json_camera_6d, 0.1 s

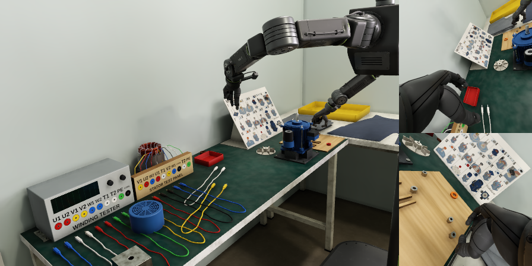R 687 -32 1863, 8 95 30, -86 -9 51, 13, tips 14 21 91, 14 58 92, 5 36 63, -8 33 55, -18 33 50. L 153 -117 1374, 8 95 29, 9 29 -95, 59, tips 13 -4 104, 20 -75 105, 5 -75 105, -9 -34 55, -18 -32 50. Base. Camera 627, -8 -95 -29
{"right": {"position": [0.687, -0.032, 1.863], "rotation": [-0.507, 0.295, -0.810, -0.858, -0.088, 0.505], "gripper": 0.013, "thumb": [0.014, 0.021, 0.091], "index": [0.014, 0.058, 0.092], "middle": [0.005, 0.036, 0.063], "ring": [-0.008, 0.033, 0.055], "little": [-0.018, 0.033, 0.050]}, "left": {"position": [0.153, -0.117, 1.374], "rotation": [0.993, -0.101, 0.064, 0.090, 0.287, -0.954], "gripper": 0.059, "thumb": [0.013, -0.004, 0.104], "index": [0.020, -0.075, 0.105], "middle": [0.005, -0.075, 0.105], "ring": [-0.009, -0.034, 0.055], "little": [-0.018, -0.032, 0.050]}, "base": [0.000, 0.000, 0.000]}

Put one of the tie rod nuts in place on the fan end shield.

{"right": {"position": [0.687, -0.022, 1.866], "rotation": [-0.500, 0.296, -0.814, -0.863, -0.085, 0.498], "gripper": 0.013, "thumb": [0.014, 0.021, 0.090], "index": [0.014, 0.058, 0.091], "middle": [0.005, 0.036, 0.063], "ring": [-0.008, 0.033, 0.055], "little": [-0.018, 0.033, 0.050]}, "left": {"position": [0.153, -0.117, 1.374], "rotation": [0.993, -0.101, 0.064, 0.090, 0.287, -0.954], "gripper": 0.058, "thumb": [0.013, -0.003, 0.105], "index": [0.020, -0.075, 0.105], "middle": [0.005, -0.075, 0.105], "ring": [-0.009, -0.034, 0.054], "little": [-0.018, -0.032, 0.050]}, "base": [0.000, 0.000, 0.000]}
